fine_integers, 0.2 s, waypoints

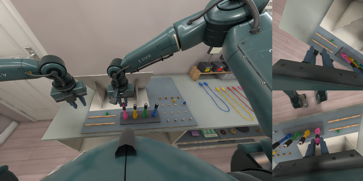R 396 38 169, 0 0 -100, -2 100 0, 16. L 391 247 193, 3 5 -100, 33 -94 -4, 29. Base. Head -4 46. Camera 110 -6 557, 70 -5 -71, -8 -100 0
39584,3786,16900,238,-31382,33,1603,39137,24677,19298,-30521,-5213,-534,2900,0,0,0,-774,7953

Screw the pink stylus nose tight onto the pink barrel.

39677,3676,16800,-7227,-30535,19,1403,39140,24678,19306,-30522,-5210,-536,2900,3,3,1,-753,7953
